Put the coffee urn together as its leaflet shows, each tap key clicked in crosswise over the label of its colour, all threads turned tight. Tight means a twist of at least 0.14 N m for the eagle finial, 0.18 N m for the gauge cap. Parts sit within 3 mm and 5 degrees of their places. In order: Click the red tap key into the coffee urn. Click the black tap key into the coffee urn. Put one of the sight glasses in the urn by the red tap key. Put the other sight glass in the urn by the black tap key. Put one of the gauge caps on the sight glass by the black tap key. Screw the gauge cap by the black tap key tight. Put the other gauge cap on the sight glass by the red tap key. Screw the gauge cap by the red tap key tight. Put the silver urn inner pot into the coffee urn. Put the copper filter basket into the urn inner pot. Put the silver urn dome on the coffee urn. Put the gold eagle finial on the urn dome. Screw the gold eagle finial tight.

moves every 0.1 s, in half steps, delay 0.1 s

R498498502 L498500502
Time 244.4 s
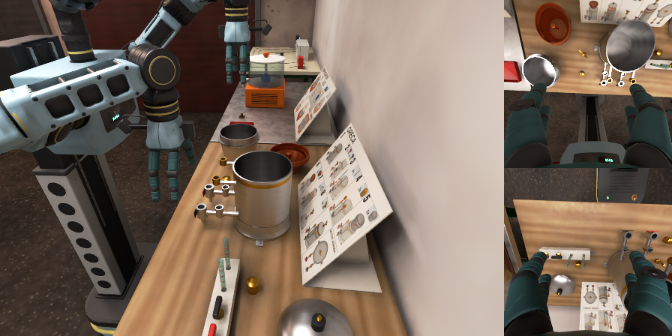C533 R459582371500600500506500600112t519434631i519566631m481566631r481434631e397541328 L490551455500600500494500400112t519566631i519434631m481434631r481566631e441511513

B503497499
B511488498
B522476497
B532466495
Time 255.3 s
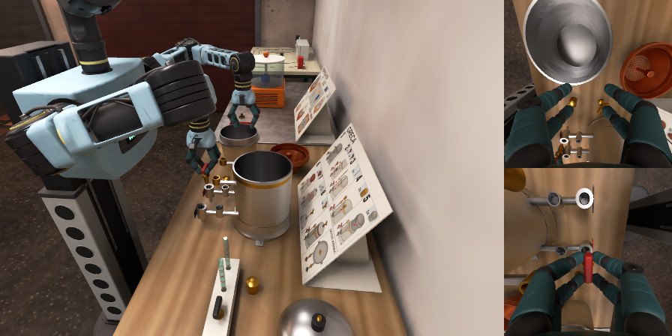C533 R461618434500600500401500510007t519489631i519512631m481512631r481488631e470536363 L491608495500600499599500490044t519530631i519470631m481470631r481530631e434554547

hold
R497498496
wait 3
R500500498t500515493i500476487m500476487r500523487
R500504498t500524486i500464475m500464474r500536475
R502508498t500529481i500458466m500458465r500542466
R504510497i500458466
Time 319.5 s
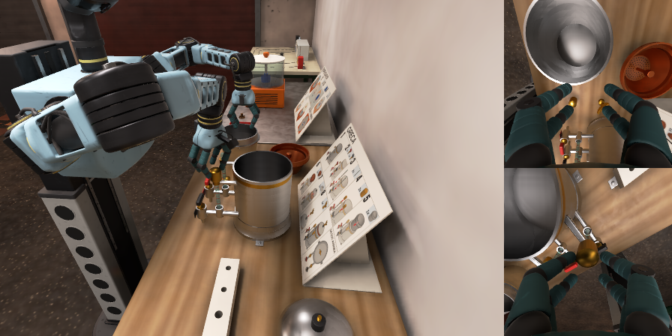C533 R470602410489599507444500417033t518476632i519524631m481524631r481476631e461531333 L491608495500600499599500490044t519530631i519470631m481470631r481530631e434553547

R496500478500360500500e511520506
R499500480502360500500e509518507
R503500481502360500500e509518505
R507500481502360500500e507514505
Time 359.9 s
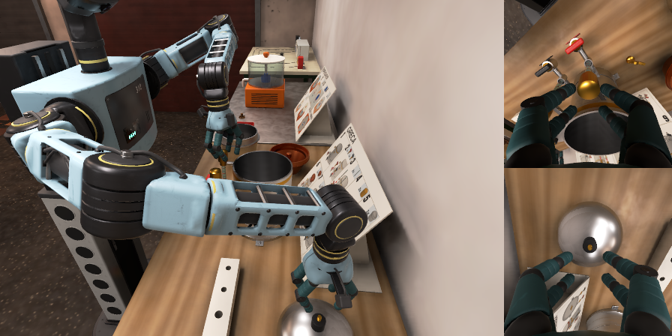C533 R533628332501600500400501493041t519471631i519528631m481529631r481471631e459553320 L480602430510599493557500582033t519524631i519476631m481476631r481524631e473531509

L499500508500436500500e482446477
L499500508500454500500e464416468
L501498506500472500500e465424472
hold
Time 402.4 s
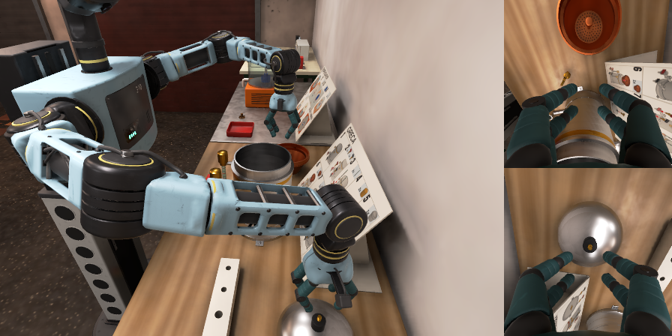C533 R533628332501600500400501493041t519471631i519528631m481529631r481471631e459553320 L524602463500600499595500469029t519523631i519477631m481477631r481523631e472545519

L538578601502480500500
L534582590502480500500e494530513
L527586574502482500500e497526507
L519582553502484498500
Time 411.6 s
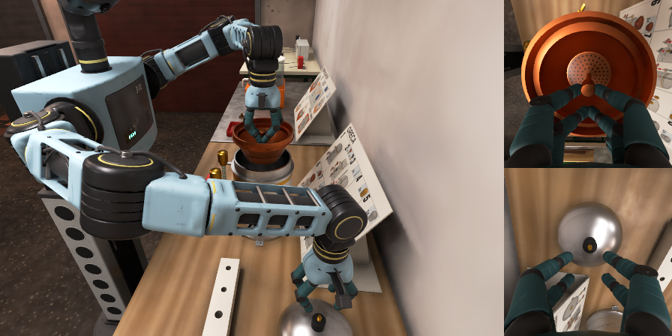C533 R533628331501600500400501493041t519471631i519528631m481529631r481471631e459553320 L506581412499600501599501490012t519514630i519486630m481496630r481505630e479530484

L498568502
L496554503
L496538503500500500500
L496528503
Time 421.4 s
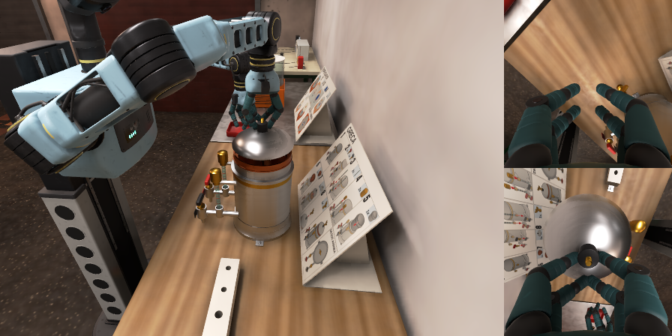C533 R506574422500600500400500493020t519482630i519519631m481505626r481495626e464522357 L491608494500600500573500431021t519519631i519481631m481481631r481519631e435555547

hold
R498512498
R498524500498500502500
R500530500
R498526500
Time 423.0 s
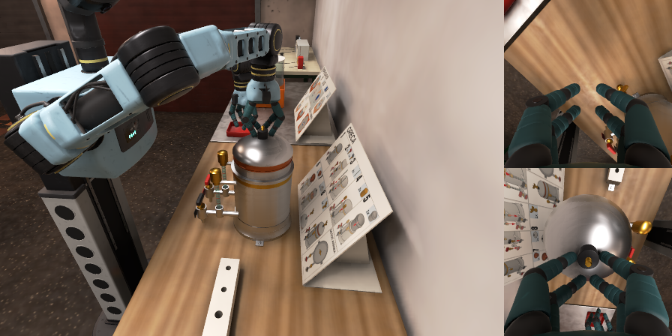C533 R506579422499600499400499493033t519476631i519525631m481513628r481487628e465524357 L491608494500600500573500431021t519519631i519481631m481481631r481519631e435555547

Rm500510502r500490502
Ri500499500
Rr500496501
R498488498m500502501 L500506488
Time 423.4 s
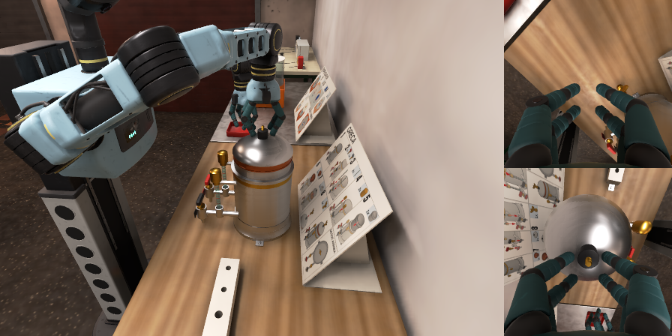C533 R506579422499600499400499493036t519474631i519526631m481524630r481476630e465524357 L491608494500600500573500431021t519519631i519481631m481481631r481519631e435555547

R498466498 L507520470
R495446495 L513540445e552490481
R494436489 L521556421e578486468
R489440471 L526568404500502500500e597490453
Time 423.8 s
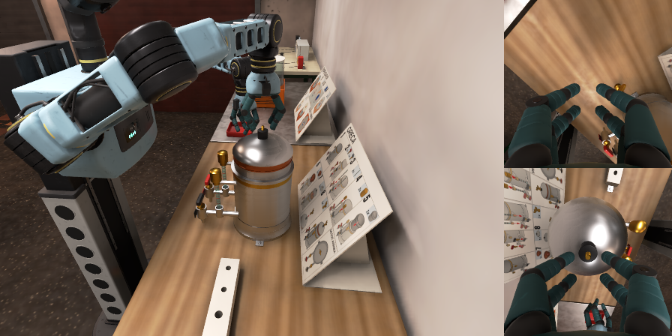C533 R506573422499600499400499493036t519474631i519526631m481526631r481475631e464523358 L492612489500600500573501431021t519519631i519481631m481481631r481519631e439555545

R481450447 L528576394e607494439
R470466420 L528578392
R460480395 L526574394
R455494382500500500500 L523566407
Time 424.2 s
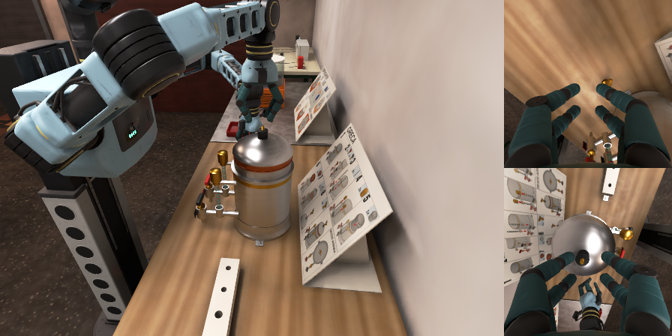C533 R503566413499600500400499493036t519474631i519526631m481526631r481474631e461519351 L498625472499600501572502431021t519519631i519481631m481481631r481519631e457553536

R452502374e448504387 L518552426
R452510374e442512388 L510534450
R450514375e437520393
R450516375e435530395 L500504490
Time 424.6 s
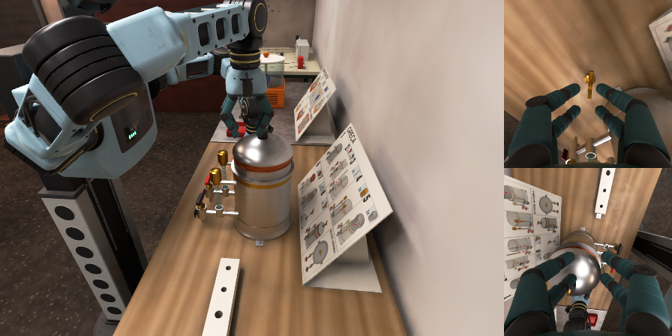C533 R496566392500600500400500493036t519474631i519526631m481526631r481474631e453519332 L501633460499600501572501431021t519519631i519481631m481481631r481519631e468556526

R452520374e430538402
R454522374e425544407
R454522374
R452522374498500500500
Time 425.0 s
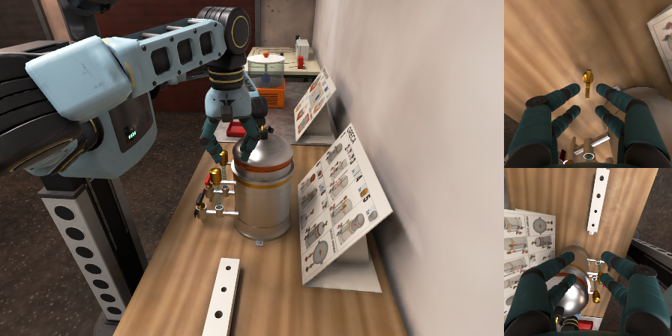C533 R488569371500600500400500493036t519474631i519526631m481526631r481474631e441525314 L501634459499600500572501431021t519519631i519481631m481481631r481519631e469557525

R452522376 L498500500
R453520380
R456520388
R463516403
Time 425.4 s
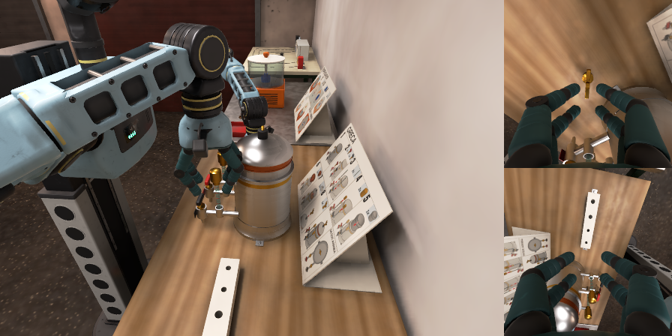C533 R481573350500600501400500493036t519474631i519526631m481526631r481474631e427536302 L501634459499600500572500431021t519519631i519481631m481481631r481519631e469557525

R471514424
R479508449
R487506474498500500500
R494502491
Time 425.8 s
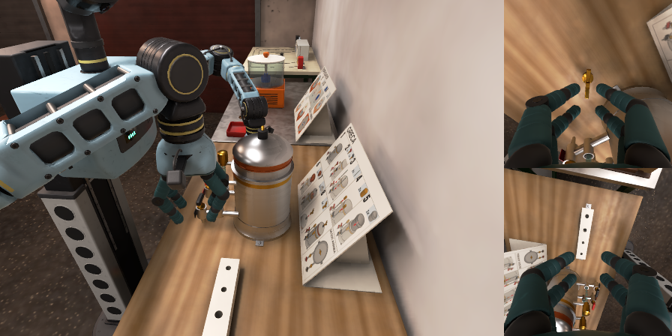C533 R476575337500600500400500493036t519474631i519526631m481526631r481474631e417544297 L501634459499600500572500431021t519519631i519481631m481481631r481519631e469557525

R498500498500500500500
hold
hold
hold
hold
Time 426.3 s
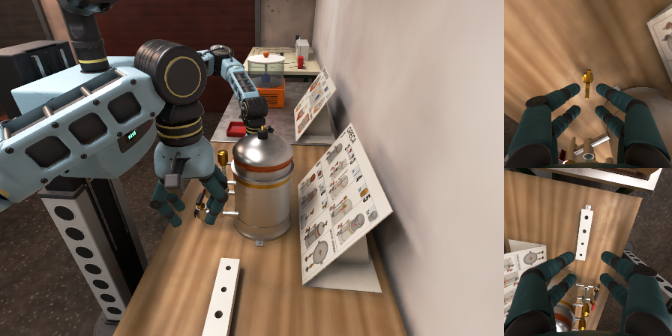C533 R476575336500600500400500493036t519474631i519526631m481526631r481474631e416545296 L501634459499600500572501431021t519519631i519481631m481481631r481519631e469557525

R499498504
hold
hold
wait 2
L498512502500504498500
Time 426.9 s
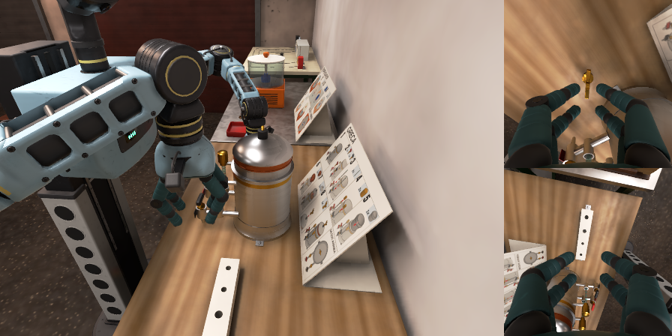C533 R476575337500600500400500493036t519474631i519526631m481526631r481474631e416545296 L501634459499600500572501431021t519519631i519481631m481481631r481519631e469557525

L501528504500506498500
L501544506500506498500
L501552504500506498500
L498548502
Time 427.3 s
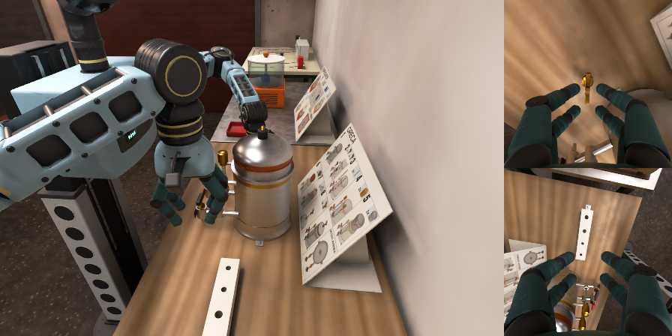C533 R476575337500600500400500493036t519474631i519526631m481526631r481474631e416545296 L501639460500600500570500429021t519519631i519481631m481481631r481519631e469558525

L498538502
L498524502500500500500
Le503500495
hold
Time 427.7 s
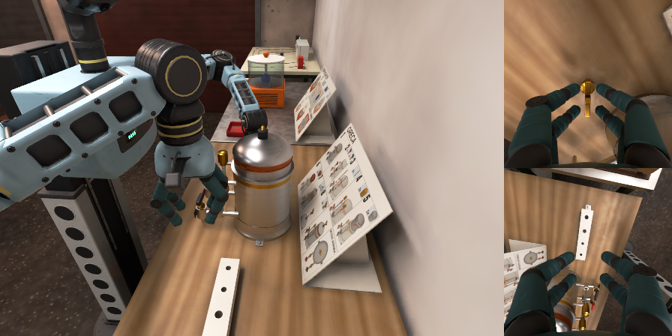C533 R476575337500600500400500493036t519474631i519526631m481526631r481474631e416545296 L501645460500600500569500428021t519519631i519481631m481481631r481519631e470561524

hold
hold
L498498500
Lt500495500i500504500m500505500r500494500
hold
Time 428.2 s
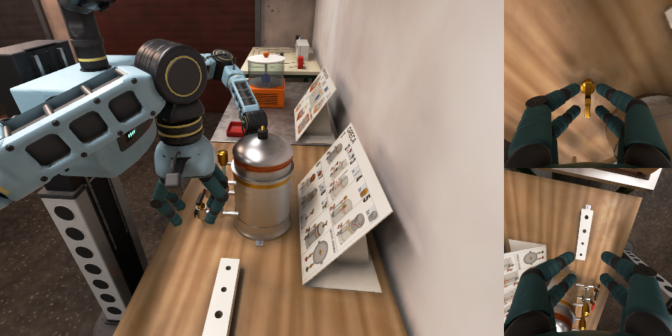C533 R476575337500600500400500493036t519474631i519526631m481526631r481474631e416544296 L501645460500600500569500428021t519519631i519481631m481481631r481519631e470561523

Lt500495500i500504500m500505500
Lt500495500i500504500m500505500r500494500
Lt500495500i500504500m500505500r500494500
Lt500495500i500504500m500505500r500494500
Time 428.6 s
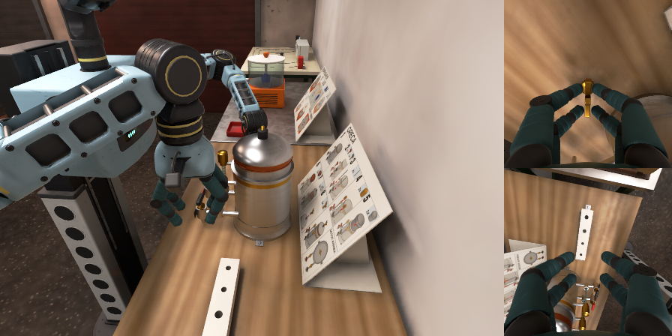C533 R476575337500600500400500493036t519474631i519526631m481526631r481474631e416544296 L501645460500600500569500428010t519512631i519486631m481487631r481512631e470561523

Lt500495500i500504500m500505500r500494500
Lt500499500i500500501m500502499r500498499
Lt500488494i500518491m500519490r500481490
Lt500478486i500534477m500535476r500465475
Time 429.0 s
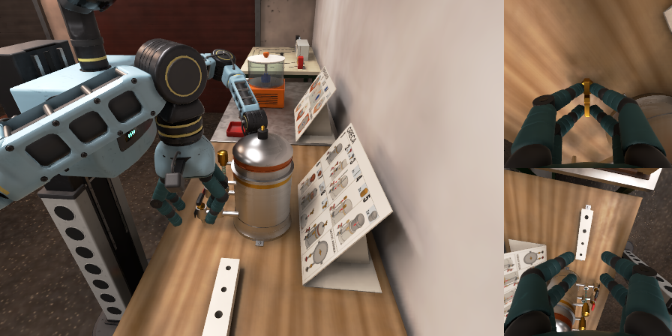C533 R476575337500600500400500493036t519474631i519526631m481526631r481474631e416544296 L501645460500600500569500428005t519509632i519488632m481489632r481510632e470561523

Lt500471479i500542464m500543463r500457462
Li500541466m500542464r500458463
Lt500473481r500459464
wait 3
L498486500500494500500
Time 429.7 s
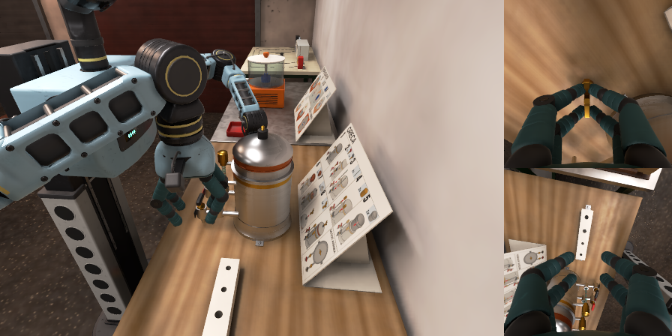C533 R476575337500600500400500493036t519474631i519526631m481526631r481474631e416544296 L501645460500600500569500428001t519507630i519490630m481491631r481508631e470561523

L498462500500486500500
L498428500500466500500
L498396498500442500500
L499368496500418500500
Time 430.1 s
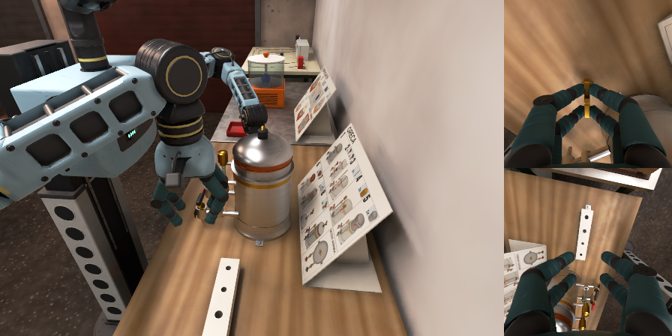C533 R476575337500600500400500493036t519474631i519526631m481526631r481474631e416544296 L501638460500600500577500436001t519507630i519490630m481491631r481508631e469559524

L501350492500400500500e490444510
L500340486500392500500e495436497
L501336480500390500500e500434488
L501336471500388502500e506434477
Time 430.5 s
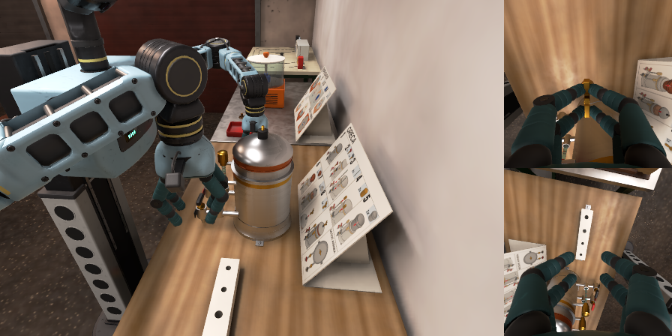C533 R476575337500600500400500493036t519474631i519526631m481526631r481474631e416545296 L501613458501600500599499488001t519507630i519490630m481491631r481508631e467551526

L503336461498388502500e512432463
L505342448498388500500e517426446
L507348434498388500500
L510358417500388500500
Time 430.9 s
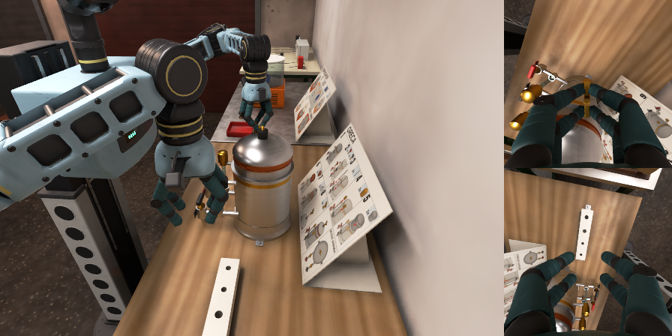C533 R476575337500600500400500493036t519474631i519526631m481526631r481474631e416545296 L503586451501600500586499551001t519507630i519490630m481491631r481508631e468539521

L511370399500388502500
L513388386500392500500
L514404382498398500500
L512428390498410498500
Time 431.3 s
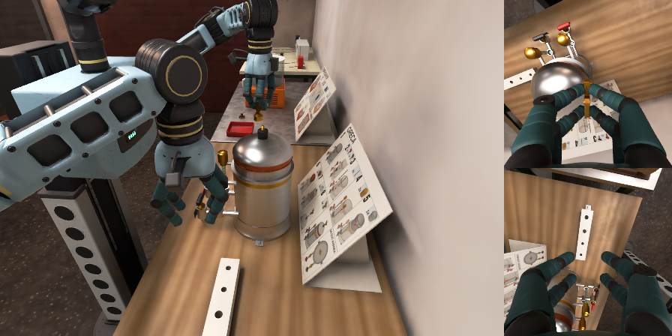C533 R476575337500600500400500493036t519474631i519526631m481526631r481474631e416545296 L505565434500600501538499593001t519507630i519490630m481491631r481508631e472526505

L510450407498426498500e493454398
L507480434498446498500e487464425
R497498505 L505506461498464498500
L503518481498480498500t500474482i500541465
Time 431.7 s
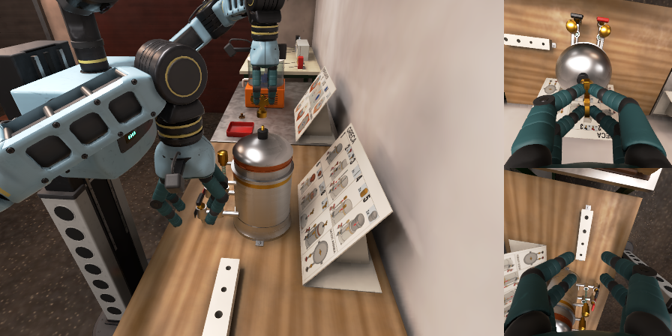C533 R476575337500600500400500493036t519474631i519526631m481526631r481474631e416545296 L507557419500600500497500600001t519507630i519490630m481491631r481508631e472518486

hold
L498506500
hold
hold
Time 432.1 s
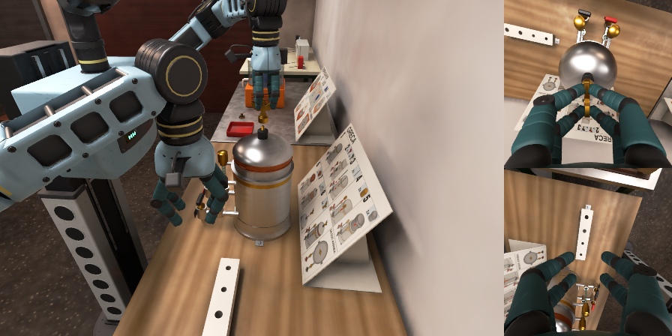C533 R476575337500600500400500493036t519474631i519526631m481526631r481474631e416545296 L507560417500600500491500600001t519507630i519490630m481491631r481508631e472517484

hold
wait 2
L499500504
L499500506
hold
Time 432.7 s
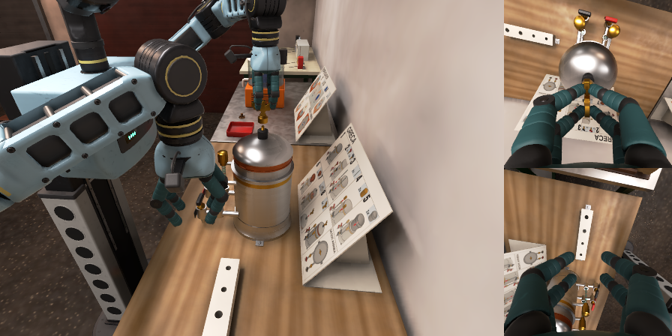C533 R476575337500600500400500493036t519474631i519526631m481526631r481474631e416545296 L507560417500600500491500600001t519507630i519490630m481491631r481508631e472517484

L499498504500498500500
hold
hold
hold
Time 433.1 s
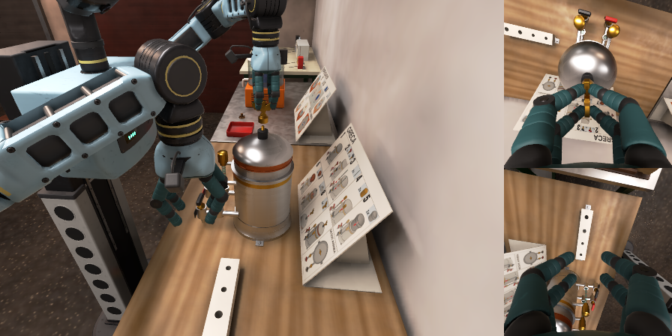C533 R476575337500600500400500493036t519474631i519526631m481526631r481474631e416545296 L508560417500600500490500600001t519507630i519490630m481491631r481508631e472518485

L498510502
L500518502500500502500
L501518504
L497510507
L493504505
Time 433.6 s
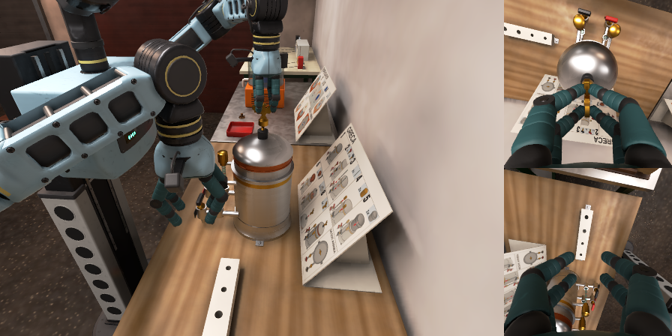C533 R476575337500600500400500493036t519474631i519526631m481526631r481474631e416545296 L508562417499600500490500600001t519507630i519490630m481491631r481508631e473518485

L490500502
L494500499
L497500496
L502500498t500474483
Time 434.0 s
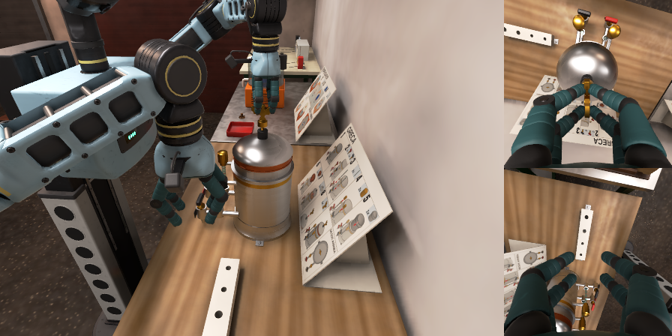C533 R476575337500600500400500493036t519474631i519526631m481526631r481474631e416545296 L507563418499600500490500600001t519507630i519490630m481491631r481508631e472518485

L502500500
L501500504
L499502506
L497506507
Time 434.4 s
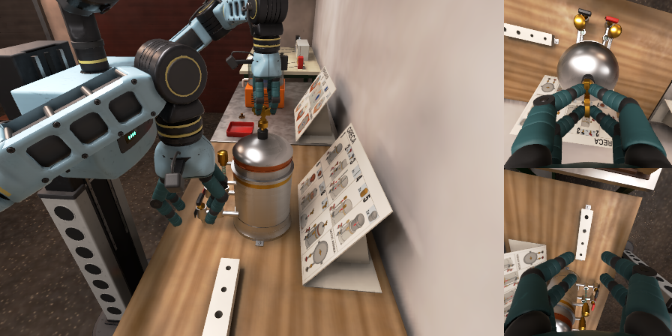C533 R476575337500600500400500493036t519474631i519526631m481526631r481474631e416545296 L508563417499600500490500600001t519507630i519490630m481491631r481508631e473519484

L497508505
L496508503
hold
hold
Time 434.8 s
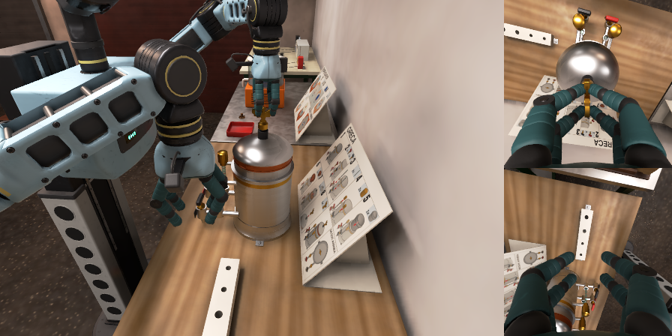C533 R476575337500600500400500493036t519474631i519526631m481526631r481474631e416545296 L508564417499600500490500600001t519507630i519490630m481491630r481508631e473519485

L498500500500520500500
L498502500500542500500
L498502498500574500500
L497502496500598502500
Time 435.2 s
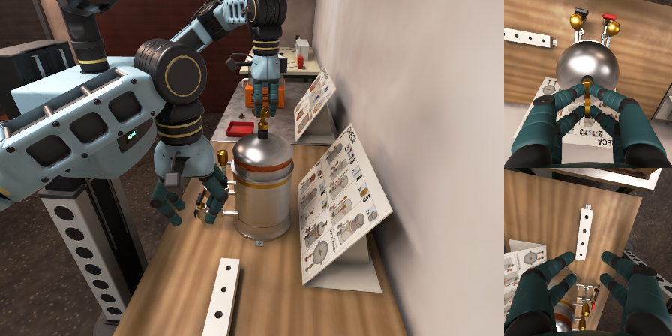C533 R476575337500600500400500493036t519474631i519526631m481526631r481474631e416545296 L508564417500600500499500600001t519507630i519490630m481491630r481508631e473519485

L495502497500620502500
L495502495500634502500
L493502497500640500500
L491502497500644500500
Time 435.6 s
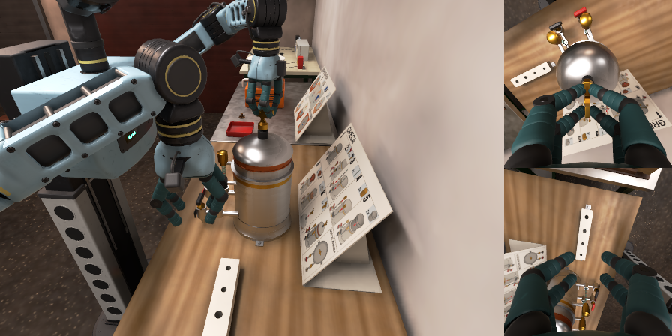C533 R476575337500600500400500493036t519474631i519526631m481526631r481474631e416545296 L507564416499600500559500581001t519507630i519490630m481491630r481508631e475523485

L489502498500644500500
L490502500502644500500
L490502502502644500500
L490502504502644500500e508516501
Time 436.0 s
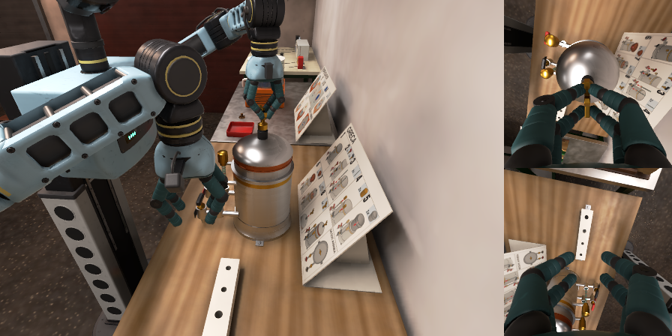C533 R476575337500600500400500493036t519474631i519526631m481526631r481474631e416545296 L506564416500600500599500511001t519507630i519490630m481491630r481508631e477526484

L490502504500644500500e507516505
L491502506500644500500e507516505
L491502508500644500500e501504506
L492502510502644500500e499502508
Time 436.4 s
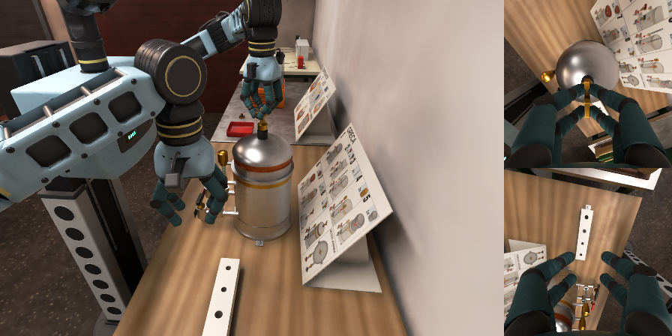C533 R476575337500600500400500493036t519474631i519526631m481526631r481474631e416545296 L505564416500600500574500433001t519507630i519490630m481491630r481508631e479529485

L493502509502644500500e501506508
L494502511500644500500e501504508
L496502511500644500500t500475484i500541464e500502510
L498502511500644500500e501506508
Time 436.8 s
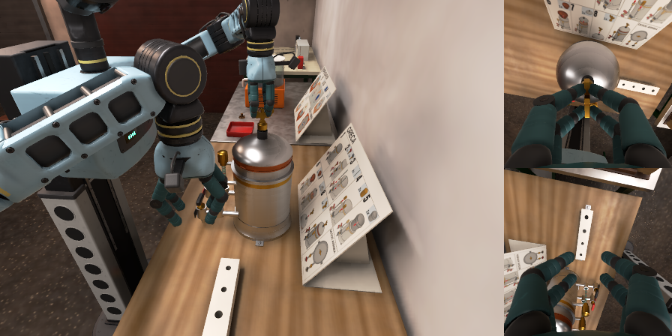C533 R476575337500600500400500493036t519474631i519526631m481526631r481474631e416545296 L505564417500600500500500400001t519507630i519490630m481491630r481508631e479530486

L500502510500644498500e503508508
L502502510500644500500e501502504
L504502510500644500500e501504504
L505502507500644500500e504510499
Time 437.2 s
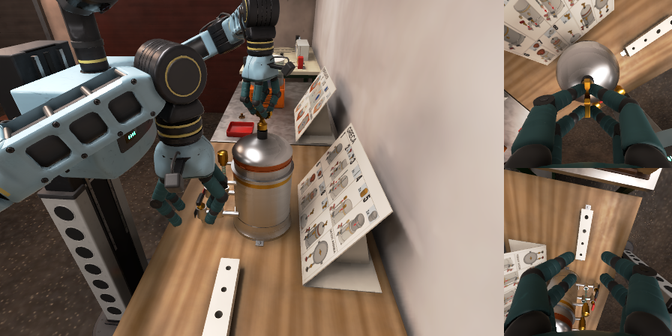C533 R476575337500600500400500493036t519474631i519526631m481526631r481474631e416545296 L505565418501600500425500433001t519507630i519490630m481491630r481508631e479530487

L505502507498644500500e500504502
L507502505498644500500e502502498
L507502503500644500500
L506502501500640500500
